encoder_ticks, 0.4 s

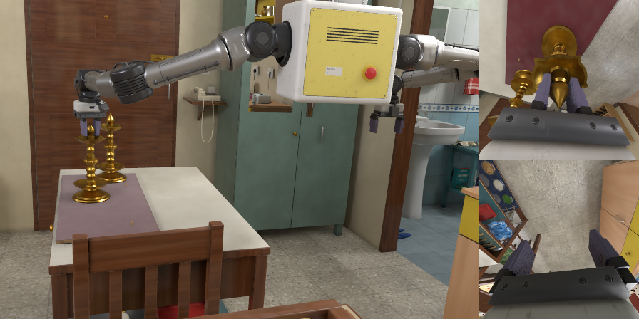R joints 3 90 -31 144 67 -74 57, 261 -366 288, 0 0 -100, 0 -100 0, 94. L joints -11 69 14 77 69 -88 0, 347 713 248, 0 0 -100, -30 95 0, 29. Torso joints 519. Base. Camera -1295 629 560, 94 -26 -23, -25 -97 6
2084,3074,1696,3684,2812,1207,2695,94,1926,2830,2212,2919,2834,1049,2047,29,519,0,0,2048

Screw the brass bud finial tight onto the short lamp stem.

2084,3073,1696,3685,2811,1206,2696,94,1889,2872,2186,2918,2891,1097,1451,22,519,0,0,2048
